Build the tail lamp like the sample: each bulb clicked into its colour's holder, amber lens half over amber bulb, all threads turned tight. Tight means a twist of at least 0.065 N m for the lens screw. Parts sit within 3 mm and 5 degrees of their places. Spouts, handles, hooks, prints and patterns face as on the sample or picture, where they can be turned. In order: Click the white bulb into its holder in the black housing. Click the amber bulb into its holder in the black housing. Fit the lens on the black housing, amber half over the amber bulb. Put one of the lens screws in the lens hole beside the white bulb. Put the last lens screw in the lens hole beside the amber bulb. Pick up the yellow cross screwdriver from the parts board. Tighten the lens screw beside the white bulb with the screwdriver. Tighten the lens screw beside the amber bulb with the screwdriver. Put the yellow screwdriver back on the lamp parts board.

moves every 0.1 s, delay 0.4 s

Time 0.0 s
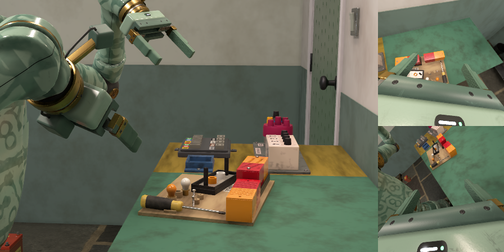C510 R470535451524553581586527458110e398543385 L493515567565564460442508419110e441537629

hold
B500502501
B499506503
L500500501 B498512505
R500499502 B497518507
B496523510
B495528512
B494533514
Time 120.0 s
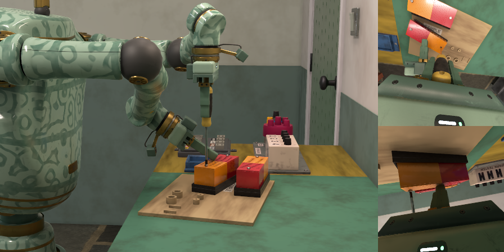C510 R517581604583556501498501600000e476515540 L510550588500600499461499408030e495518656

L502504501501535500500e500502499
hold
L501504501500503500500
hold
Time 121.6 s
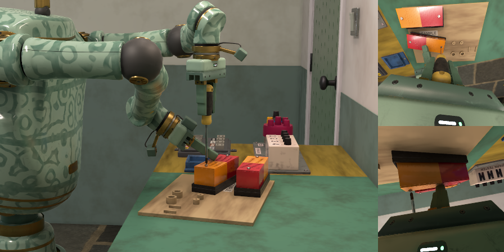C510 R517581604583556501498501600000e476515540 L510549588500600499467499406030e495506659

L500500499499441500500
L501500500500441501500
L501500500500442501500
L501500500500441500500
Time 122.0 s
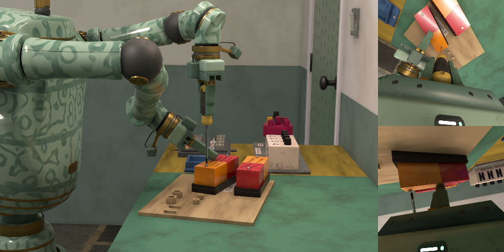C510 R517581604583556501498501600000e476515540 L510549588500600498562499422030e493496659

L501499500500441500500
L501499500500442501500
L501500500500442501500
L502500500500441500500e495490495
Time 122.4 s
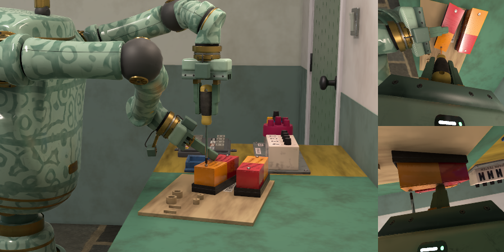C510 R517581604583556501498501600000e476515540 L510549587500600499599500489030e491488658

L501499500501442500500e498497499
L501500500500442500500e500500500
L501500500500441500500e501502502
L501500500500441500500e500500500
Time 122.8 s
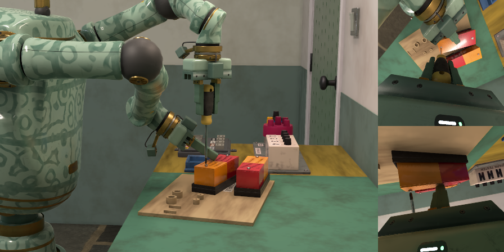C510 R517581604583556501498501600000e476515540 L510549587500600499571501570030e487481656

L501501500500445500500e500500501
L500504500500467500500
L500507500500493500500
L501506500500523500500
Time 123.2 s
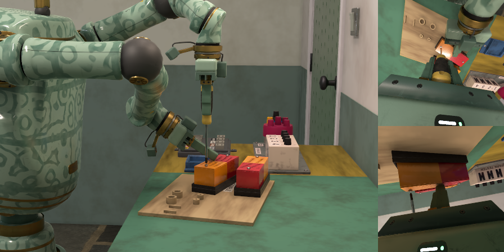C510 R517581604583556501498501600000e476515540 L510549587500600499490501599030e487481656

L501503500500547501500
L501504500500558501500
L500504499500560500500
L500504500500560500500
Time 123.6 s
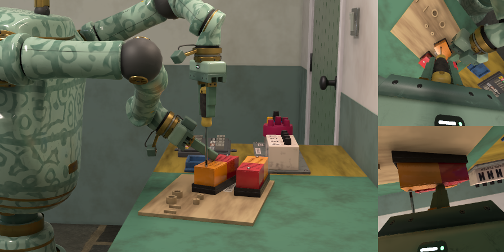C510 R517581604583556501498501600000e476515540 L510550587500600499475501597030e488483656

L501504500500560501500
L501504500500559501500
L500504500500559501500
L500504500500560500500
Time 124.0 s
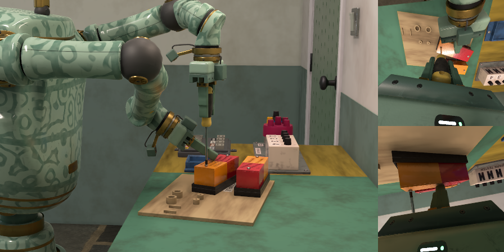C510 R517581604583556501498501600000e476515540 L510550587500600499559501581030e492492659

L500504500500561500500
L501504500500559501500
L501503500500560501500
L501503501500560500500
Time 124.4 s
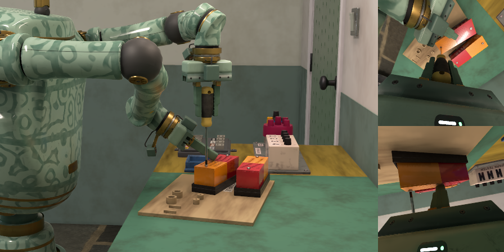C510 R517581604583556501498501600000e476515540 L510550587500600499600500494030e494501659

L500503501500560500500
L501503501500560500500
L501503500500559500500
L501503500500560500500
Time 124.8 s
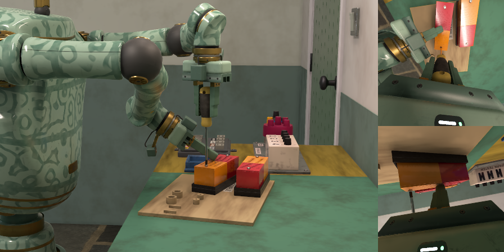C510 R517581604583556501498501600000e476515540 L510550588500600499567499425030e495510658

L501503501500561500500e500511498
L501503501500560500500e500505501
L502503501500560500500e500502501
L502503501501559500500e500502500
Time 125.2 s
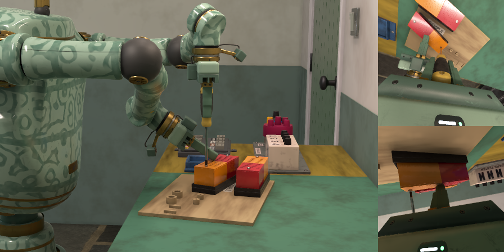C510 R517581604583556501498501600000e476515540 L510550588500600499472499404030e495518656

L502503501501556500500e500502500
L502503501501535500500
hold
hold
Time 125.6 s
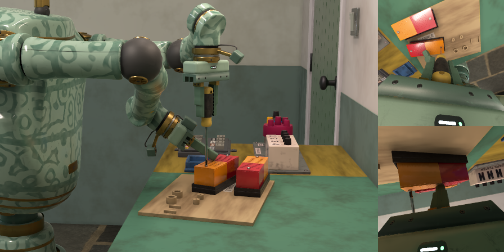C510 R517581604583556501498501600000e476515540 L510550588500600498408499461030e495519657

hold
L501499500
L501496500501497500500
L501496501500476500500
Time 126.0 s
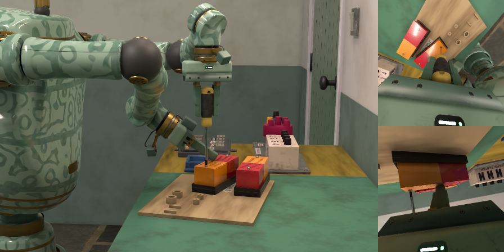C510 R517581604583556501498501600000e476515540 L510550588499600498402499480030e495519656

L500498500500453500500
L500499500500443500500
L500500500500442500500
L500500500500442500500
L501500500500442500500
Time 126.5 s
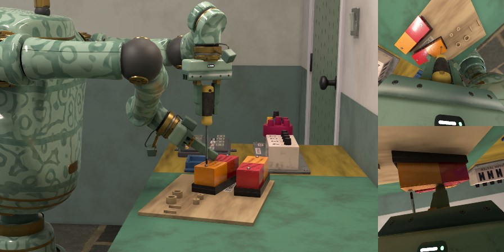C510 R517581604583556501498501600000e476515540 L510549588499600499416499446030e496514658

L501500499499442500500
L501500499499441500500
L501499500500442500500
L500499500500442501500
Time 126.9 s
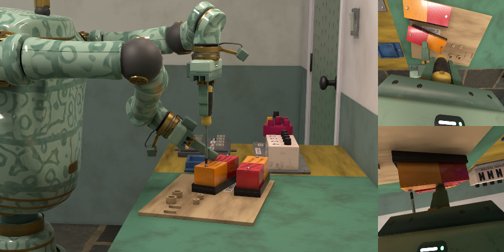C510 R517581604583556501498501600000e476515540 L510549588500600499489499401030e495504659

L500500499500441501500
L501500500500441500500
L501499500500442500500
L501499500500442501500
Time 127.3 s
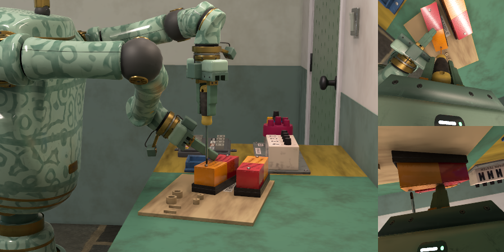C510 R517581604583556501498501600000e476515540 L510549588500600498570499429030e493495660

L501500500500441501500
L501500500501442500500
L501500500501442500500e495491495
L501500499500441500500e498497499
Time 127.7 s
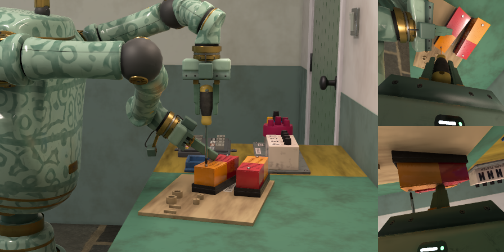C510 R517581604583556501498501600000e476515540 L510549587500600498599501511030e490486658

L502500500500441500500e500500500
L501499500500442500500e500500500
L500500500500442500500e499498499
L501501500500445500500e500500500
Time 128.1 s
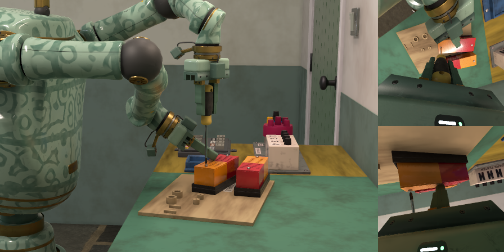C510 R517581604583556501498501600000e476515540 L510550587500600499554501584030e487481656

L501504500500466500500
L501507500500492500500
L500505500500523500500
L500504500499547500500
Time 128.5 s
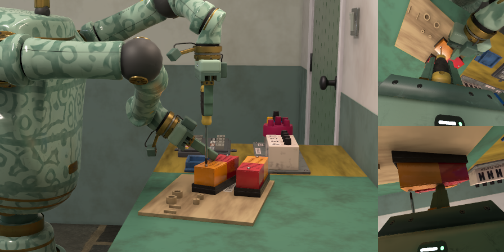C510 R517581604583556501498501600000e476515540 L510549587500600499471501596030e487481656

L501504500499557501500
L501504500500560501500
L501504499500560501500
L500504499500560500500
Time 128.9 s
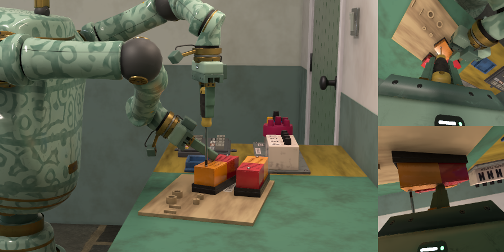C510 R517581604583556501498501600000e476515540 L510551587500600499496501600030e489485657

L500504500500560500500
L500504500500560501500
L501504500500561501500
L500504500500560501500
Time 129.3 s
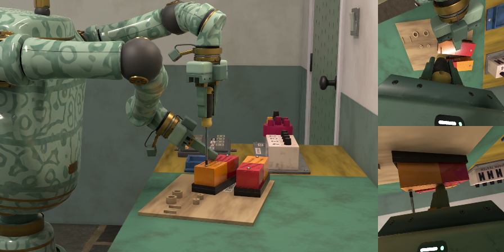C510 R517581604583556501498501600000e476515540 L510550587500600499582500558030e493494659

L500504500500559501500
L500504501500560500500
L501504501500560501500
L501504501500559501500
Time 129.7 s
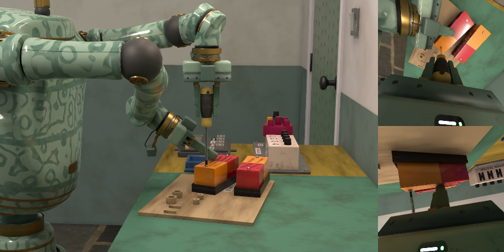C510 R517581604583556501498501600000e476515540 L510551587500600499598500482030e495503659

L501504500500560500500
L501504500500560500500
L501504501500561500500
L501503501500561500500e499513499
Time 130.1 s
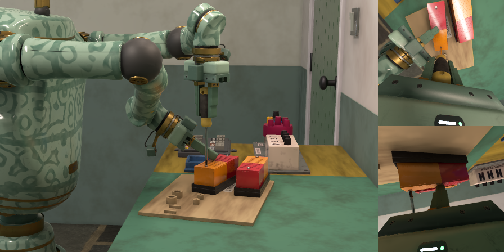C510 R517581604583556501498501600000e476515540 L510551588500600499548499412030e496512658

L501503501500560500500e500506500
L502503501500559500500e500503501
L502503501501560500500e500502500
L502503501501555500500e500502500
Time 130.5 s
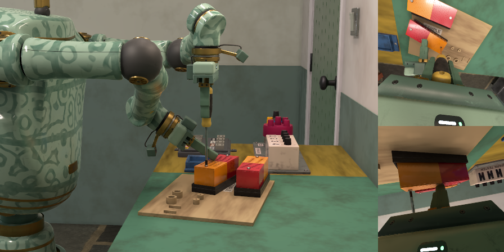C510 R517581604583556501498501600000e476515540 L510551588500600498451499413030e495519656

L502503500501535500500
hold
L501503501500503500500
hold
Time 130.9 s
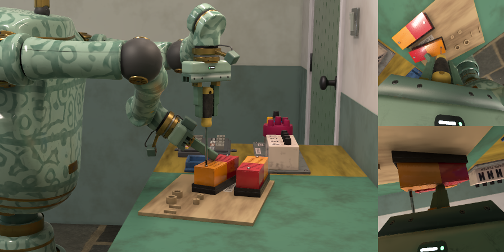C510 R517581604583556501498501600000e476515540 L510551588500600498405499470030e495519656

hold
L501500500
L501497500501496500500
L501496500500475500500
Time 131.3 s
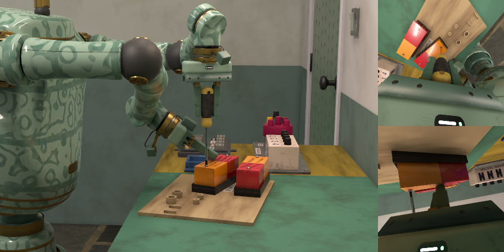C510 R517581604583556501498501600000e476515540 L510551588500600498402499481030e495520656

L500498500500453500500
L500499500500444500500
L501499500500443500500
L501500500500442500500
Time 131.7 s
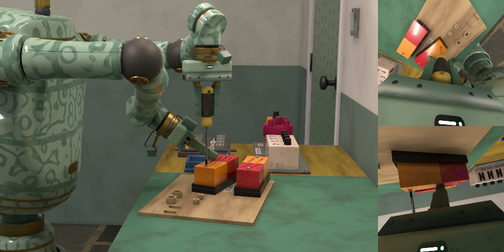C510 R517581604583556501498501600000e476515540 L510550588500600499406499465030e496517657

L500500500500441500500
L500500500499442500500
L501500500499442500500
L501499499500441501500
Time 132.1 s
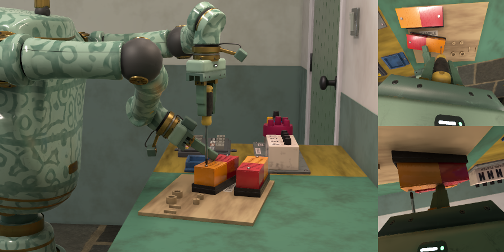C510 R517581604583556501498501600000e476515540 L510550588500600499478499402030e495507659

L501499499500442501500
L501500499500441500500
L501500500500441500500
L501499500500442500500
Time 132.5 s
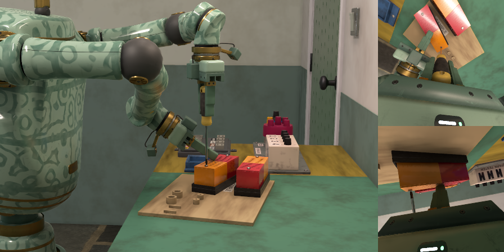C510 R517581604583556501498501600000e476515540 L510550588500600498553499415030e494497659

L501499500500442501500
L501500500500442501500
L501500500500441500500
L501500500500442500500e494488495
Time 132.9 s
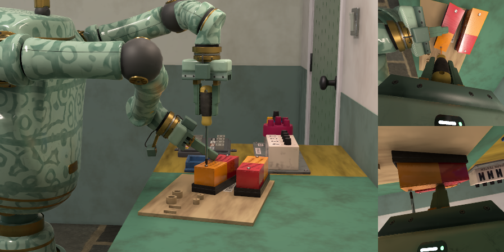C510 R517581604583556501498501600000e476515540 L510550587500600498599500488030e491488658

L500500500500442500500e497494496
L501500500500442500500e500500499
L501500500500442501500e501502500
L501500500500442501500e500500500
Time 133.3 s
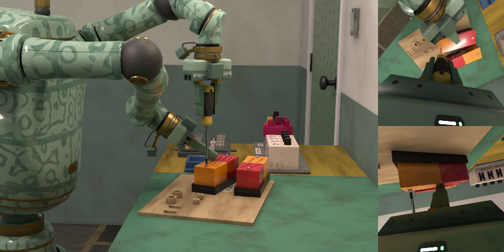C510 R517581604583556501498501600000e476515540 L510550587500600498571501570030e487481656

L501500500500445500500e501501500
L500504500500466500500
L500507500500489500500
L501505500
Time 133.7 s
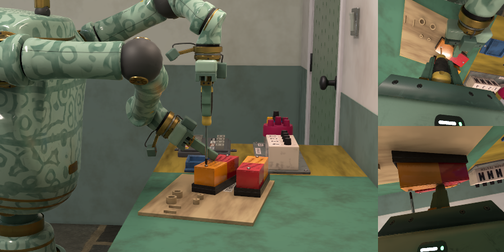C510 R517581604583556501498501600000e476515540 L510550587499600499490501599030e487481656

hold
L501504500
hold
L501504500500504501500
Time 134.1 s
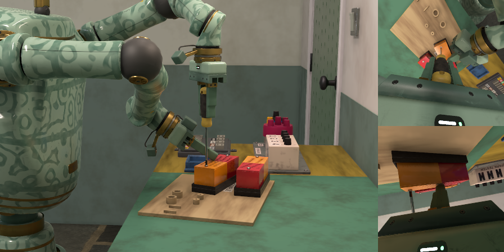C510 R517581604583556501498501600000e476515540 L510551587500600499460501592030e487481656

L501504500500523500500
L500504500500544500500
L501504500500554501500
L501504500500555501500
L501504500500555501500
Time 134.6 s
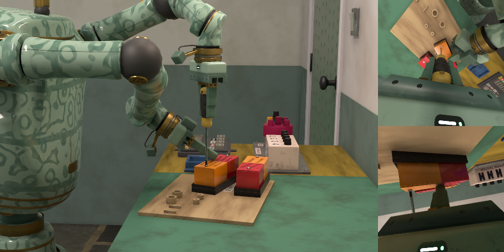C510 R517581604583556501498501600000e476515540 L510551587500600499474501596030e488483656

L500504500500555500500
L500504500500555500500
L501504500500554501500
L501504500500555501500
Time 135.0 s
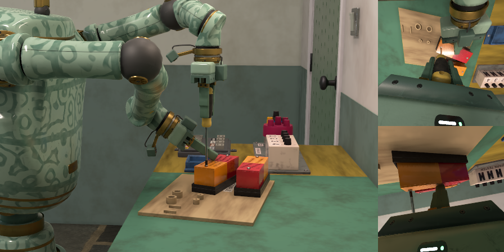C510 R517581604583556501498501600000e476515540 L510551587500600499551501586030e492491658

L501504500500555501500
L500504500500555500500
L500504500500556500500
L501504501500555501500
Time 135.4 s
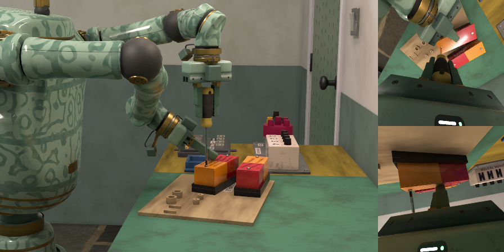C510 R517581604583556501498501600000e476515540 L510551587500600499598500521030e494500659

L501504501500555501500
L501504500500555500500e501525497
L501504500500556500500e500526496
L501504500500556500500e500523495
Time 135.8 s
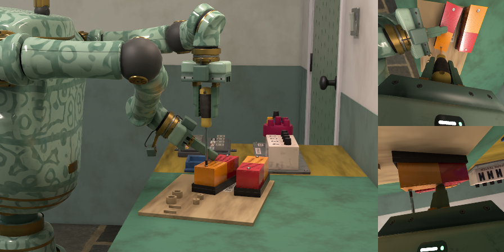C510 R517581604583556501498501600000e476515540 L510551587499600499576500435030e495508658

L501504501500552500500e499519497
L501504501499533500500e500511499
Le500505500
L501504500500503500500
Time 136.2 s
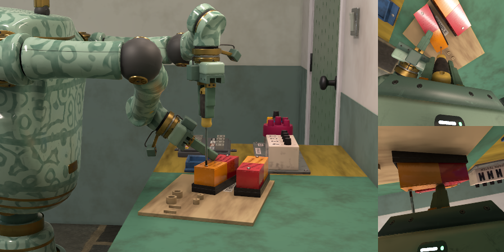C510 R517581604583556501498501600000e476515540 L510551588500600499515499401030e495516656

hold
R499508499 L501503500
R498504499500499502500 L501501500
R497498498500498502524 L501498500500500500500
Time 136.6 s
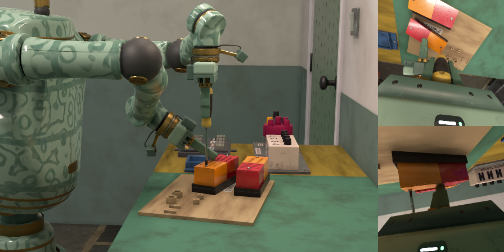C510 R517581604583556501498501600000e476515540 L510551588500600498487498401030e495518656

R494487495500495502500 L501491500500495500500
R490475492500493501500e495476480 L500483500500488499500
R485468486500491500500e491470471 L498480500500478500500
R483464480500490499500e487471462 L499481500500472500500
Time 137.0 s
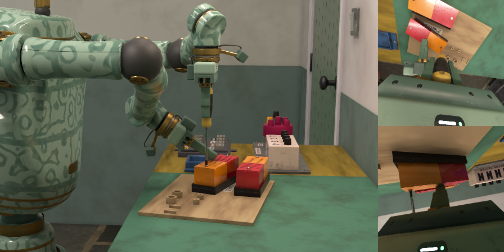C510 R516581604582557502497501600016e476514539 L510551588499600498487498401030e495518656

R484464476500489499500e481471456 L500486500500477500500
R485465475500489498500e476472455 L500491500500484501500
R487467478500490498500 L499495500500492500500
R490470480499493497500
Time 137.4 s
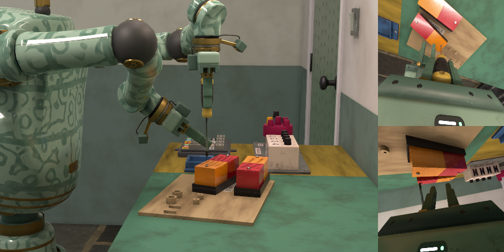C510 R510566597581557515482501598024e472503526 L510542588500600498522499402030e495509657

R495480489500495498500 L500500500501500500500
R499488495500497499500
R501494498
R500498500500499500500
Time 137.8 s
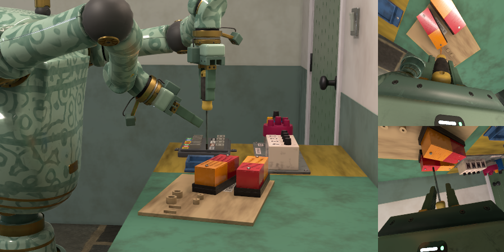C510 R505553588580555525469502595024e461493509 L510541588500600499532499405030e495505657

R500500500
hold
hold
hold
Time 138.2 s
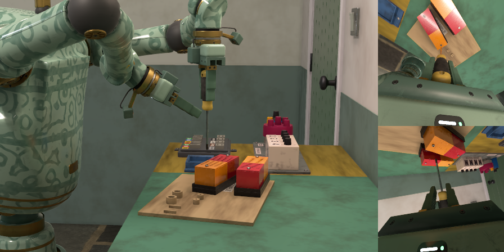C510 R505550587579555528466502594024e458491505 L510541588499600499532499405030e495505657

hold
hold
R499501500 L498499501
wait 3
R502500501
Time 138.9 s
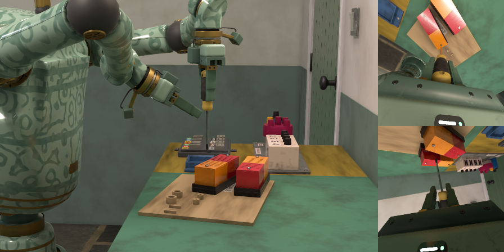C510 R505550587579555528466502594024e458491505 L510541588499600499532499405030e495505657

R504502501500501500500
R507504502
R509505503
R510506503
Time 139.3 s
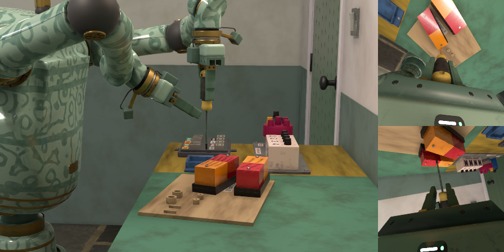C510 R506551587579555528466502594024e459492505 L510540588499600499532499405030e495505657

R509506503
R506504502
R503502502
Re501498503
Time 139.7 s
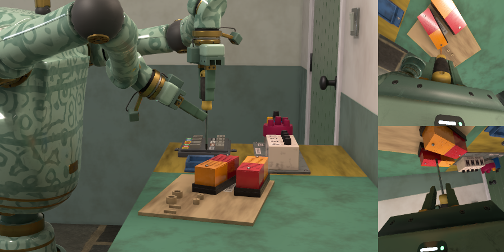C510 R509553588579555527467501594024e461494507 L510540588499600499532499405030e495505657

R500500501501500501500
hold
R499499500500500500476
hold
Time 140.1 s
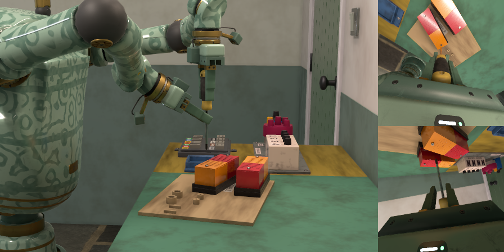C510 R512554589579555527467502594024e462494508 L510540588499600499532499405030e495505657

hold
hold
hold
hold
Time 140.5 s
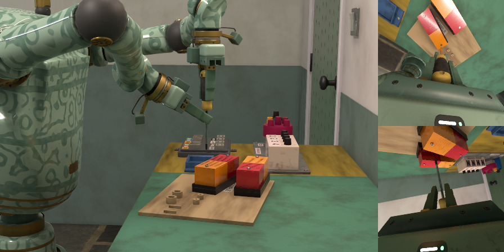C510 R511554589579555527467501594005e461494508 L510541588499600499532499405030e495505657

L499499500500500500519
hold
hold
L500500501
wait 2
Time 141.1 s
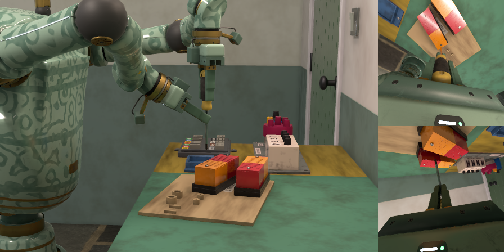C510 R511554589579555527467501594004e461494508 L510540588499600499532499405049e495505657

hold
R495500498 L499493500
R491500497 L499486500
R485500494498499500500 L499477502499500499500
